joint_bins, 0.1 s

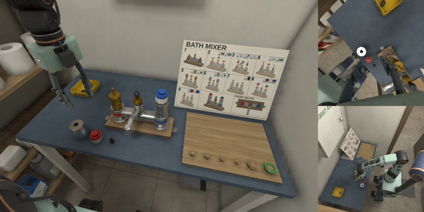R joints -61 6 -46 122 5 54 124, 377 110 191, 0 0 -100, 93 -37 0, 66. Torso joints 319. Base. Camera 62 -217 528, 69 12 -71, 19 -98 2

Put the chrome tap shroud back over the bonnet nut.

128 132 134 135 132 118 114 122 128 128 128 128
